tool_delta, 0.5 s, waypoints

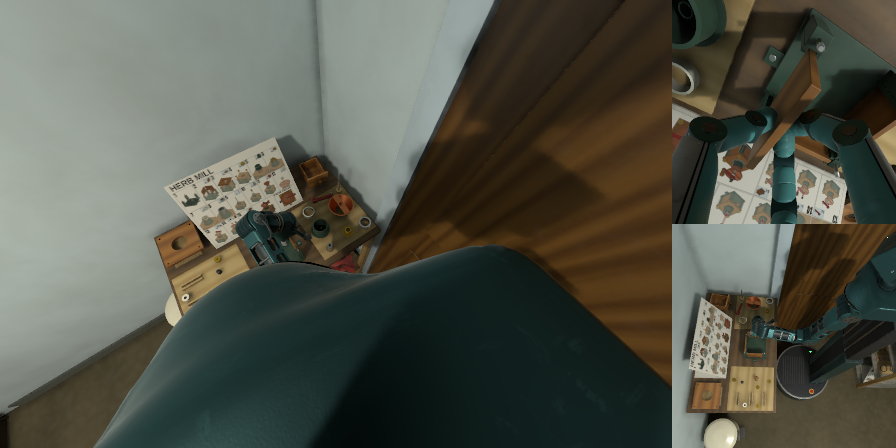R -181 755 335, -8 99 15, -82 2 -57, 2, tips 0 -15 153, 6 3 149, -6 3 150. Base. Camera 1686, 0 89 45, 100 0 0

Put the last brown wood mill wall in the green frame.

R503500515500500500519t500528483i475486479m526485477 B500500500
